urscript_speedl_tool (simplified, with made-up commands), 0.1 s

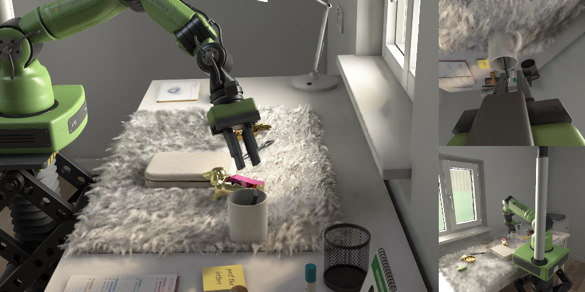R 30 541 1200, 26 80 -54, 93 -5 36, 23. Camera 697, -2 39 92, 100 5 0

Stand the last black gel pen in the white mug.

speedl(in_tool([0.226, 0.086, -0.147, -0.15, 0.68, 0.75]), a=5)
rq_move(185)
